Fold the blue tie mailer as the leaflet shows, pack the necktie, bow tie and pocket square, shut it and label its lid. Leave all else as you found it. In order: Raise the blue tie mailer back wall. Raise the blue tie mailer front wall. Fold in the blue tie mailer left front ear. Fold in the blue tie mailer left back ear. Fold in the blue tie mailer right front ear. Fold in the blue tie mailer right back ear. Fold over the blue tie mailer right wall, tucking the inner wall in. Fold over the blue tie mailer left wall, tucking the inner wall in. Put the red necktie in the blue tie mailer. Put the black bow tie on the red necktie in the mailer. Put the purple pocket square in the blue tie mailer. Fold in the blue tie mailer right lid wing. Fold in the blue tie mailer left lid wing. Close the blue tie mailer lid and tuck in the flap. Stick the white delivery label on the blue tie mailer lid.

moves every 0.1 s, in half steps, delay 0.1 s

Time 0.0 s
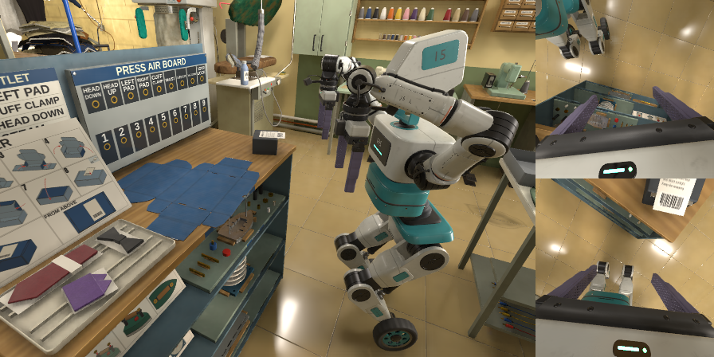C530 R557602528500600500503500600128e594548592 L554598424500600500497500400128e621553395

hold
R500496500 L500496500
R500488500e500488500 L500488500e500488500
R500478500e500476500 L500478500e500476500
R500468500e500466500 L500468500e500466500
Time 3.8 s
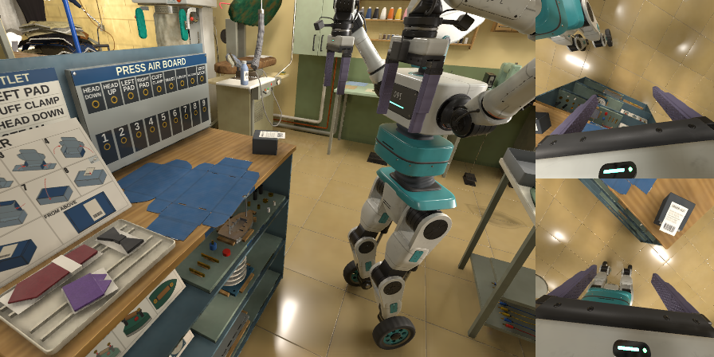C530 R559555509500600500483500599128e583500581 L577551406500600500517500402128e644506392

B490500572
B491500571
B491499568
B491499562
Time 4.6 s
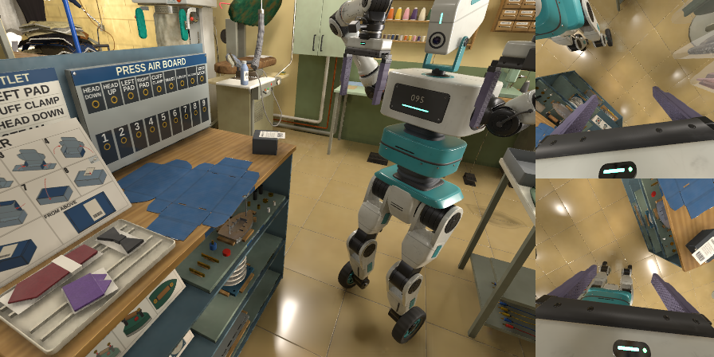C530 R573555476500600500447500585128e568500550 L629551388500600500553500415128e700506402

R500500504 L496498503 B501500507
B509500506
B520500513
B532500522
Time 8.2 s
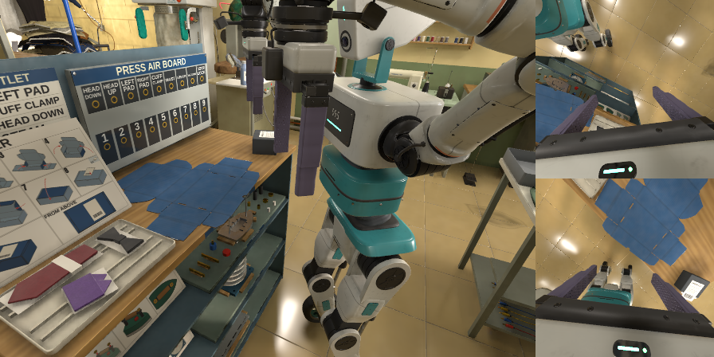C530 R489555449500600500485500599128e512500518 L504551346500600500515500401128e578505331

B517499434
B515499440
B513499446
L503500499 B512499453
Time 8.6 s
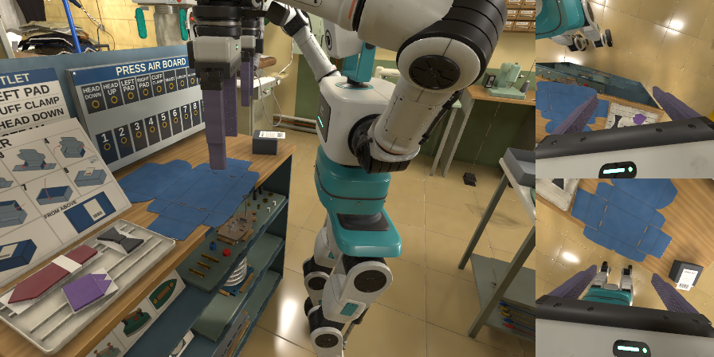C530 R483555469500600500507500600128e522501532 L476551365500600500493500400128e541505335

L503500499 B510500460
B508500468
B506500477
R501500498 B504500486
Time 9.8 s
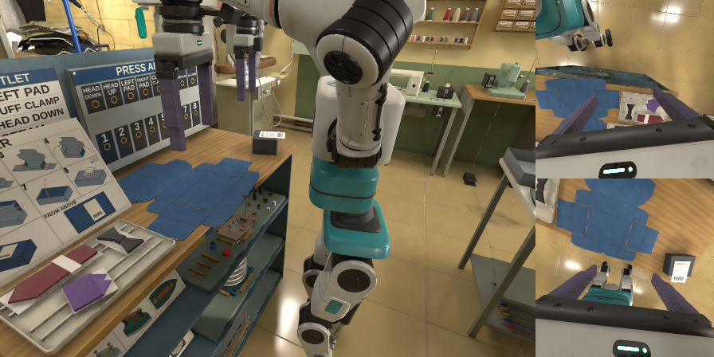C530 R483555480500600500518500598128e528500538 L463551377499600500482500402128e525506339

L468516469490506517500e517500492
L452522451484510525500e526498492
L438524435479516534500e533502487
L428522424473524538500e539504483
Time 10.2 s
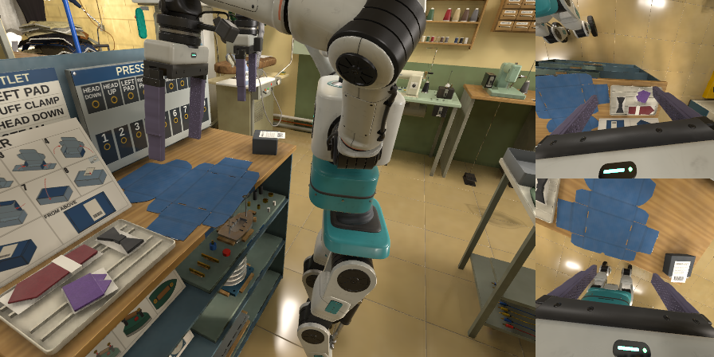C530 R483555480500600500518500598128e528500538 L455555369484598491477487403128e528506338

L424516418465532541500e543508480
L425510420460540543500e548512478
L431506432454548540500e552514478
L439502451451556539500e551518477
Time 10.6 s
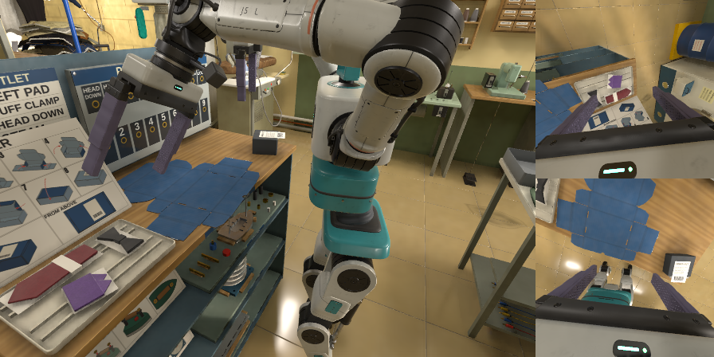C530 R483555480500600500518500598128e528501538 L437559349447580474460448425128e540508333

L450502479451564534500e551522477
L464506510451566528500e548524478
L480510537455566525500e543526480
L493514557461562521500e537526482
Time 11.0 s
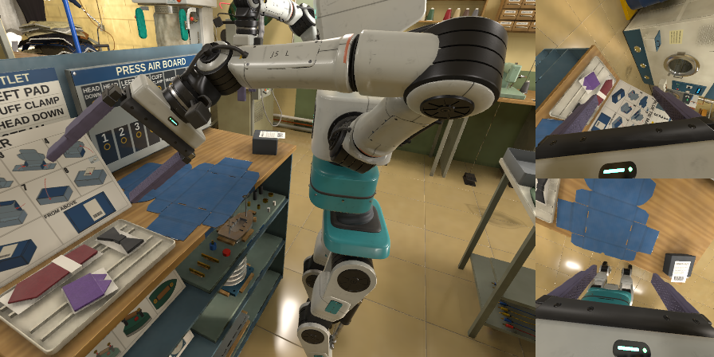C530 R483555480500600500518500598128e528501538 L429560350419556483449418474128e550513328

L505516564467556518500e529524485
L512516563473548514500e524520487
L514514555480538510500
L512510539488526506500
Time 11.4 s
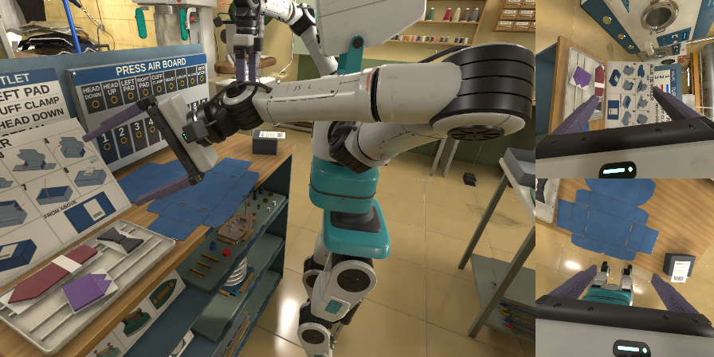C530 R483555480500600500518500598128e528500538 L431563364411545504456411511128e555518325

L506504520496512503500
L502502505
L500502500500500500500
hold
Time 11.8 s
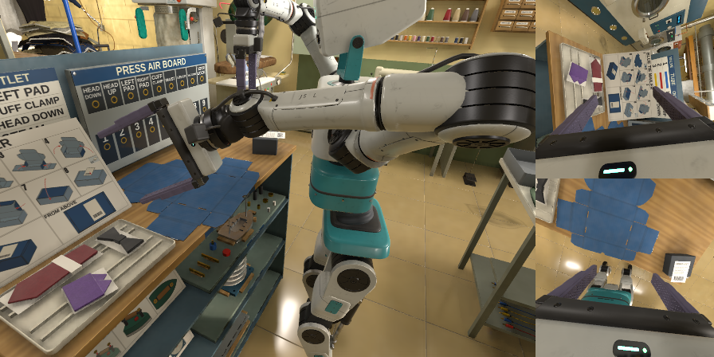C530 R483555480500600500518500598128e528500538 L432564366410543508458411515128e556519324

L500500500
hold
L496496500499502502500
L491490500499508506500
L484486501498514513500
L479480503496518518500
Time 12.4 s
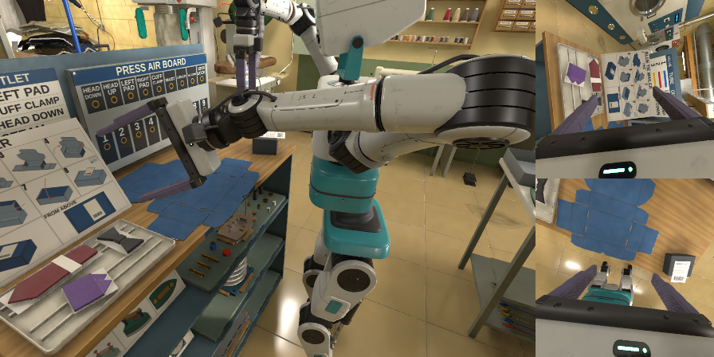C530 R483555480500600500518500598128e528500538 L431563367410542510460410517128e556520324

L474478508493522523500e493556472
L473478516492526527500e487570467
L474482527487532532500e480572468
L477488540482536533500e471572473
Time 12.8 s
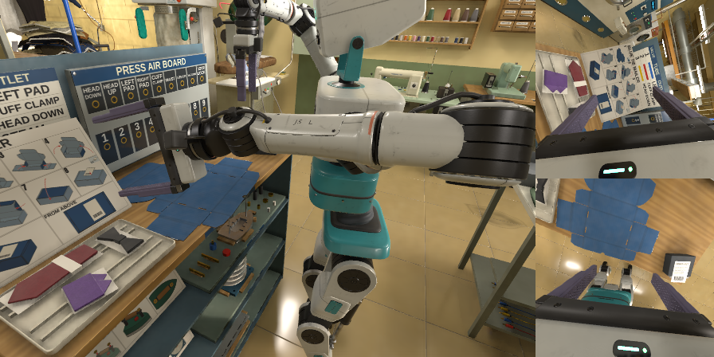C530 R483555480500600500518500598128e528501538 L425558369407527525480406527128e555531318

L482498556478542536500
L491506575474546541500
L501518596469550543500
L513532612464554543500
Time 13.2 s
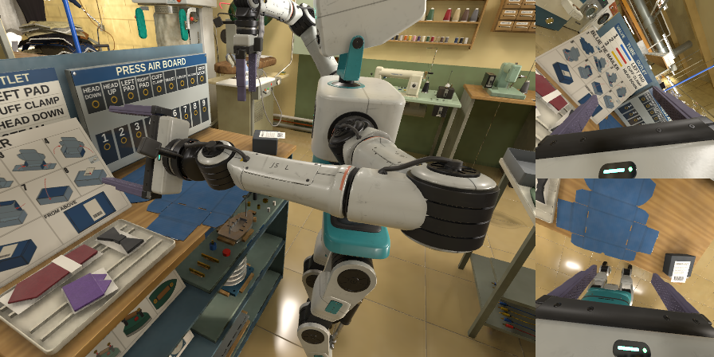C530 R483555480500600500518500598128e528500538 L422558384417505555524414545128e543552313

L528546624462556544500
L541558628459558545500
L554570623457560544500e422540516
Re499498502 L562580611456560541500e425522522
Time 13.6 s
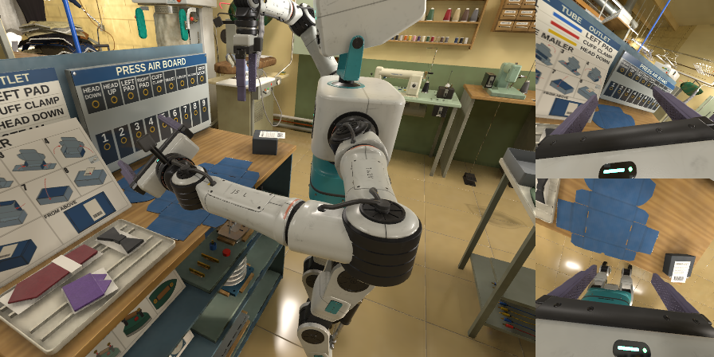C530 R483555480500600500518500598128e528500538 L427567408443502582565441547128e530559314

Re499502502 L566586593457558539500e428504526
L574594582454562540500e427496527
L563590554459552531500e439490526
L550580530464544525500e451488523
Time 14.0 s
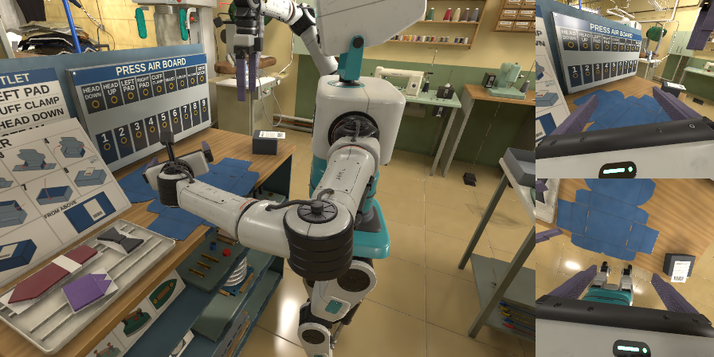C530 R483555480500600500518500598128e528501538 L443588431485523596596482520128e511562321

L541564515470536521500e459488521
L531550506477528516500e473490516
Re499500502 L520534500484518510500e481490511
L509518500491510505500
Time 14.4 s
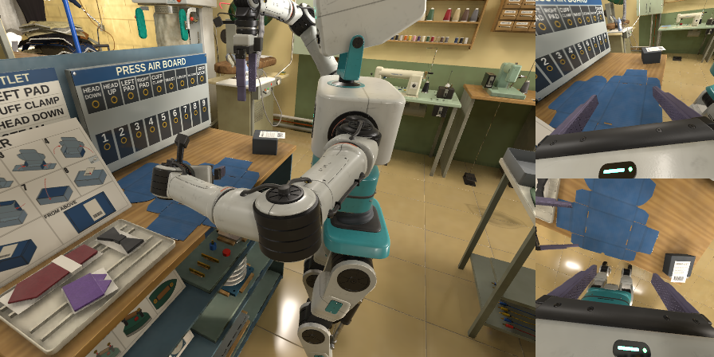C530 R483555480500600500518500598128e528500538 L451601434503540591600498498128e505560324

hold
hold
R486522511500530500500 L499544502501498498460
R474542523500562500495e505502504 L498586504501500498460
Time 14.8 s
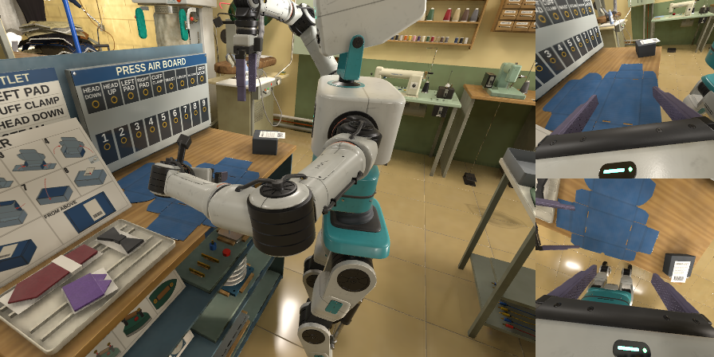C530 R483555480500600500518500598128e528500538 L452603434506544590600500494128e504559325

R467550527500572500500e505500503 L496596503500500500460
R467548527500572500476e502500501 L498584499
R469548527502570501500e498500499 L501566498500498500500
R467548527502570501480e497502496 L500548500500498500460
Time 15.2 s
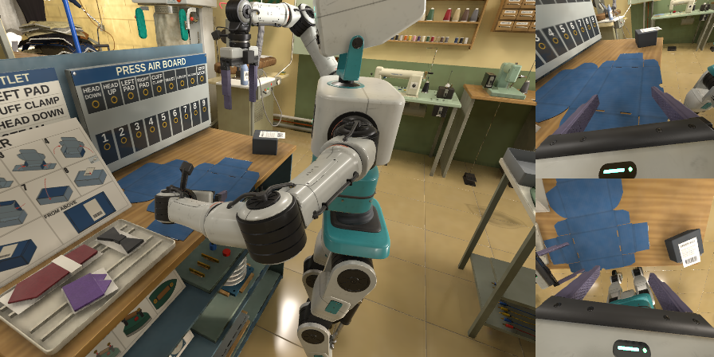C530 R475567486501600500570500572104e528501539 L452624434506544590600500494101e500567328

R467548527501570503500e495502496 L500534500500500500460
R467548527499572502481e489508499 L498524499500500500467
R469548527500572500500e480518508
R467548528502570501480e475526515 L501512498
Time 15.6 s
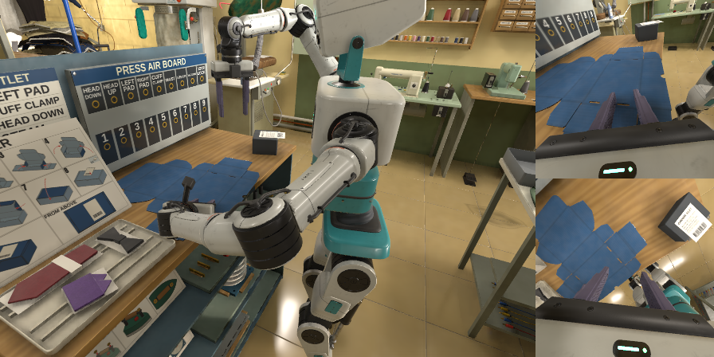C530 R469576491500600500595500531065e527502538 L451629434506542590600500494038e499569329

R465548528502570501500e474530517
R467548527500572500480e475530515
R467548527501572503500e477532516
R467548528501570503483e477534516
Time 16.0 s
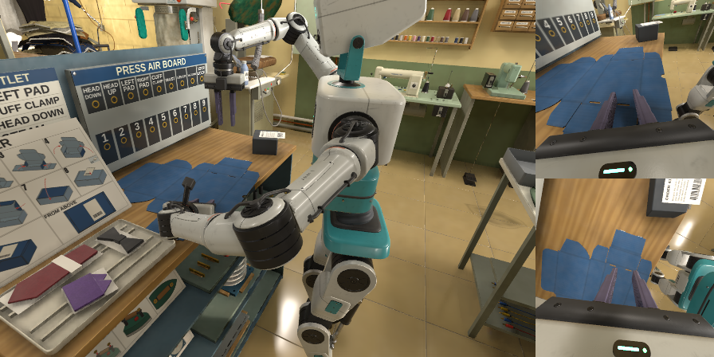C530 R462587497501600501597499477025e521508541 L451629434505542591600500494038e499569329

R467546528499570502500e477536516
R467546528501572503494e478536514
R467548528502572501500e477536511
R467548528502570501500e479536508
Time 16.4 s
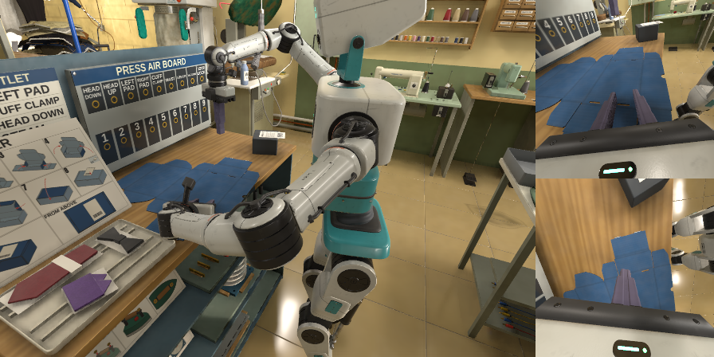C530 R454599504501600501565501424000e514518545 L451629434505542591600500494038e499569329

R465548528501570503500e479536508
R467548527501572503500e481536507
R471550524501572503500e481538507
R473554520501570503500e480538504
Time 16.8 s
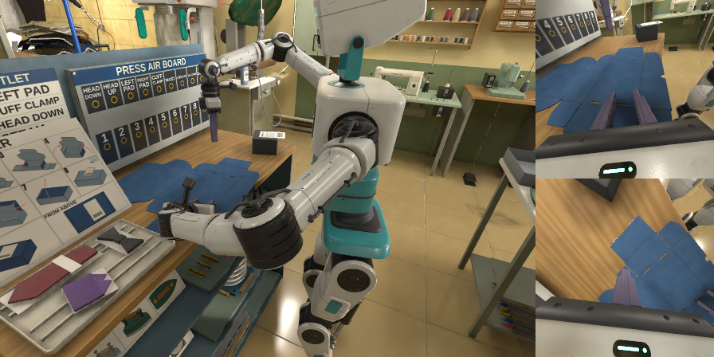C530 R448608510501600501522501403000e510525546 L451629434505542591600500494038e499569329

R477556516499566502500e482534500
R486558511500558500500e485538504
R493556506502534501500e488536506
R497550501
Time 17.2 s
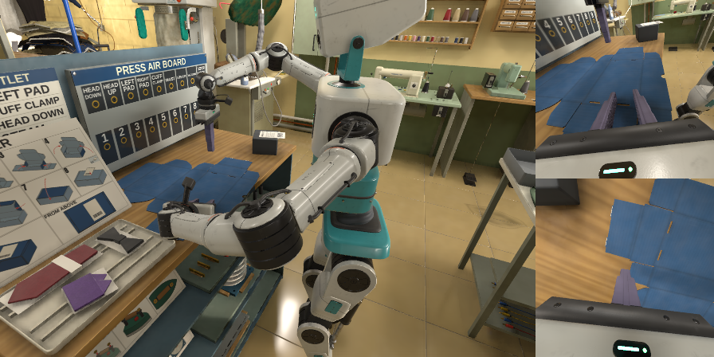C530 R443621513501600501472501404000e506533546 L451629434505542591600500494038e499569329

R500532500
R498514499
R498504499
hold
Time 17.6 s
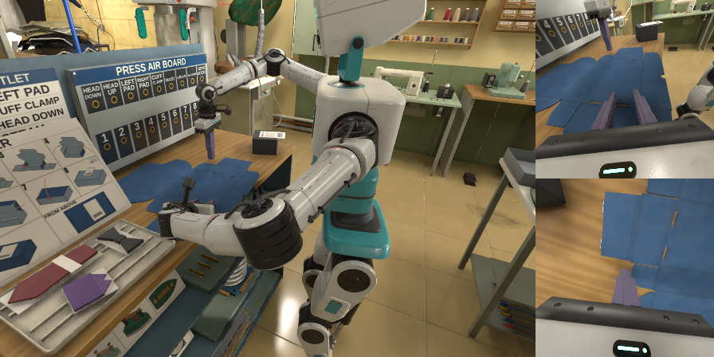C530 R443628514501600502468502405000e505537547 L451629434505542591600500494038e499569329

hold
R495518497
R489532495
R491524491
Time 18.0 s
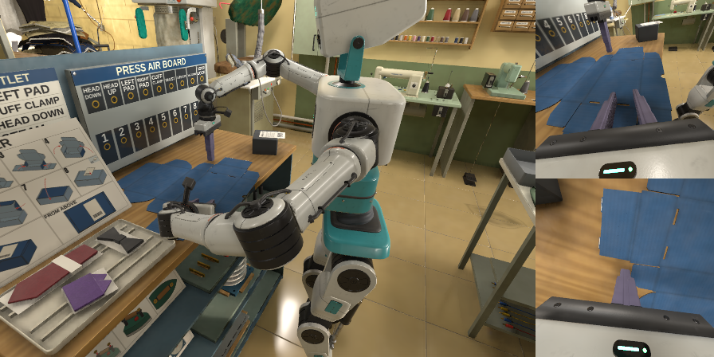C530 R442631513501600502468502405000e504538546 L451629434505542591600500494038e499569329

R494506490
hold
R498500495
R498492495
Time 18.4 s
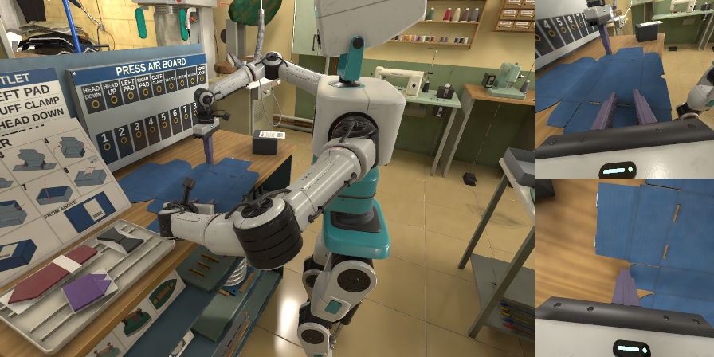C530 R441633512501600502468502405000e503540545 L451629434505542591600500494038e499569329

R498482495
R497476492497500501500
R498474490495500502500
R497474488492500503500
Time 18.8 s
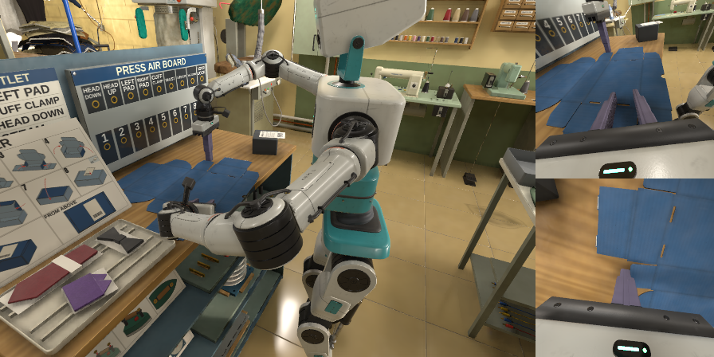C530 R441629512500600502468502405000e503539545 L451629434505542591600500494038e499569329

R496474485490498502500
R494474480487498505500
R494476480479500508510
R498482495461502517509
